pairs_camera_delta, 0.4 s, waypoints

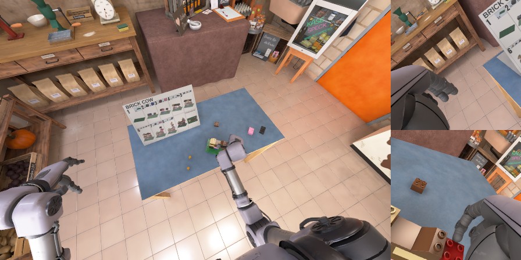R 207 94 805, -4 45 89, 41 -81 42, 15, tips 15 25 108, 23 66 109, 5 45 64, -12 42 57, -28 39 53. L -457 180 510, 0 47 88, 39 81 -43, 96, tips 15 12 123, 26 -105 124, 5 -106 125, -16 -106 122, -40 -102 103. Base. Head -23 62. Camera 843, 0 -47 -88

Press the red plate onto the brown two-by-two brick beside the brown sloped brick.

R: position x=+0 y=+7 z=+8 rotation rx=-0.3 ry=+0.1 rz=-0.3 grip=-15 thumb thumb_x=+2 thumb_y=+19 thumb_z=-7 index index_x=-2 index_y=-20 index_z=-11 middle middle_x=+0 middle_y=+0 middle_z=-1 ring ring_x=+0 ring_y=+0 ring_z=-1 little little_x=+0 little_y=+1 little_z=-1 | L: position x=+0 y=+0 z=+0 | head pan=+0.2 tilt=+0.0
